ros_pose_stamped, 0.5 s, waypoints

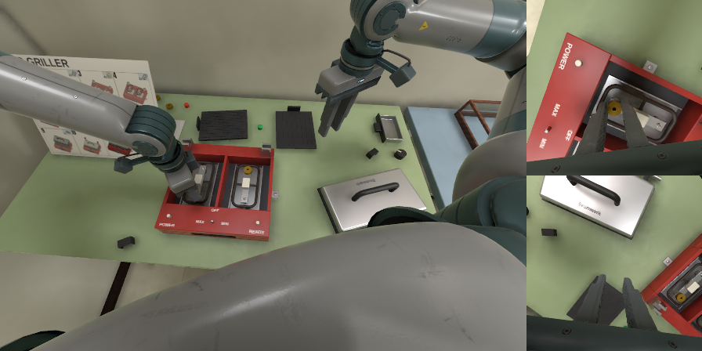R 407 -301 188, 0 1 -100, -19 98 1, 30. L 408 89 54, 0 0 -100, 98 18 0, 24. Base. Camera 118 -22 587, 46 -15 -87, -32 -95 0
right_pose: {position: {x: 0.4071, y: -0.3006, z: 0.1877}, orientation: {x: 0.094, y: -0.996, z: -0.003, w: 0.001}}
right_gripper: {position: 0.0304}
left_pose: {position: {x: 0.4084, y: 0.0887, z: 0.0542}, orientation: {x: -0.639, y: -0.770, z: -0.001, w: 0.001}}
left_gripper: {position: 0.0243}
base: {forward: 0.0000, left: 0.0000, turn_left: 0.000}

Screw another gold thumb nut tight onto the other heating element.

right_pose: {position: {x: 0.4071, y: -0.3005, z: 0.1876}, orientation: {x: 0.094, y: -0.996, z: -0.003, w: 0.001}}
left_pose: {position: {x: 0.4086, y: 0.0884, z: 0.0556}, orientation: {x: -0.665, y: -0.747, z: 0.001, w: -0.003}}
left_gripper: {position: 0.0343}
